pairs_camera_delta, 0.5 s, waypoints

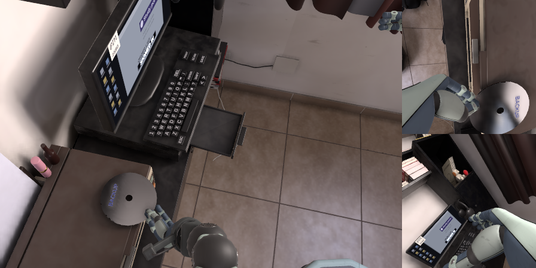R 368 -188 646, -99 17 -2, -14 -77 63, 81, tips 13 -10 103, 18 89 104, 3 90 105, -11 90 102. L -110 172 746, -64 -52 57, 0 -74 -68, 0, tips 13 -35 103, 18 -42 105, 5 -43 104, -11 -39 103. Camera 880, 4 -48 -88

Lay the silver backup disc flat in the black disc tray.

R: position x=+0 y=+0 z=+0 rotation rx=+0.0 ry=+0.0 rz=+0.0 | L: position x=+40 y=-46 z=-9 rotation rx=+1.9 ry=+4.4 rz=+9.4 thumb thumb_x=+5 thumb_y=-30 thumb_z=-19 index index_x=-3 index_y=+25 index_z=-15 middle middle_x=-1 middle_y=+10 middle_z=-5 ring ring_x=+0 ring_y=+1 ring_z=-1
